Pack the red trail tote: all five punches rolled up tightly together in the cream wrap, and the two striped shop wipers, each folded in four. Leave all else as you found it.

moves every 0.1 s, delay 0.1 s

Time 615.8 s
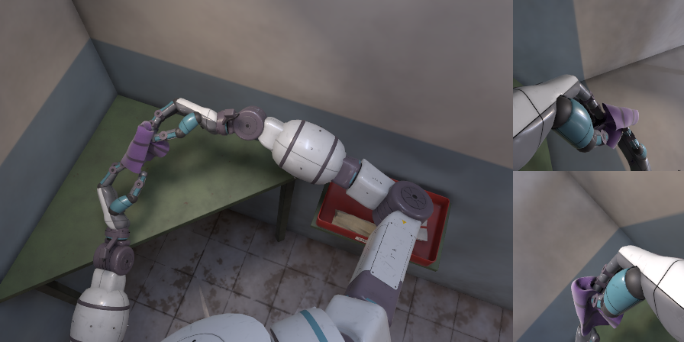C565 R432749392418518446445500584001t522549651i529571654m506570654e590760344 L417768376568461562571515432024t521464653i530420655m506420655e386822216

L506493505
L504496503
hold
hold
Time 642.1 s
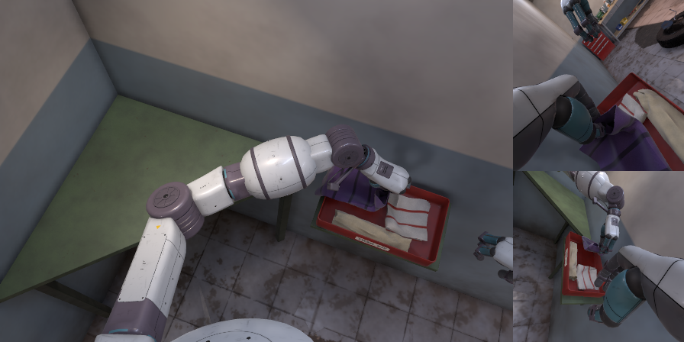C565 R639760311505599515435492576040t521528653i530588655m506589654e647694174 L594783370532593517412522542000t521454654i525435655m506439654e449756342

L510504493498500498500e504495501
L510504494498501498500e506496501
L510503495499501498500e506495501
L511503495499501498500e506496501
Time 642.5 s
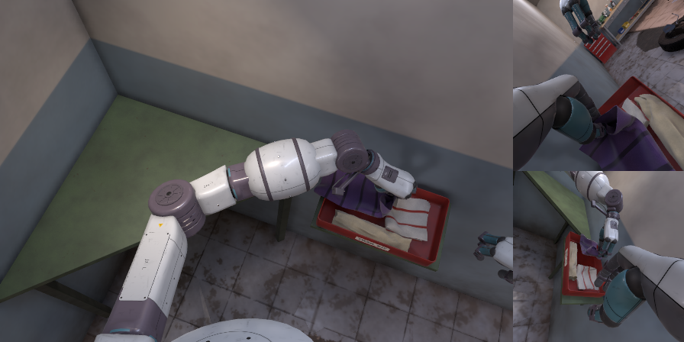C565 R639760311505599515435492576040t521528653i530588655m506589654e647694174 L598785367534593515413525542000t521454654i525435655m506439654e451754342

L511502495499501498500e506496501
L510503494498501498500e506497501
L509502495498500498500e504496501
L506501496499500498500e503495501
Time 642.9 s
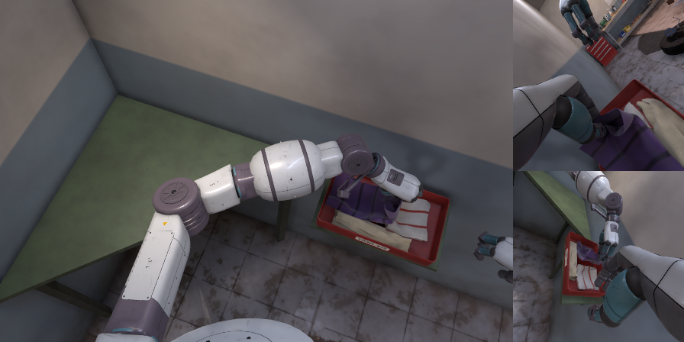C565 R640760311505599515435492576040t521528653i530588655m506589654e647694174 L602786365537592513414528543000t521454654i525435655m506439654e453752343

L503500499e501496501
L501500500
hold
hold
